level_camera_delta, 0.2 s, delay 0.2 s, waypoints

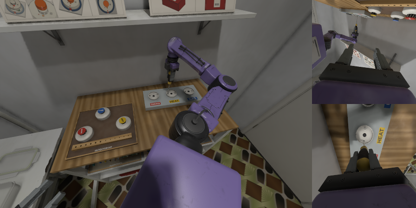R 102 435 626, 0 100 0, 43 0 -90, 30. L -344 451 10, 46 6 89, -89 1 46, 60. Base. Head -62 49. Camera 644, 0 76 66, 100 0 0

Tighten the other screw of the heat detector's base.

R500503499500518500491 L500500500499501501500 B500500500
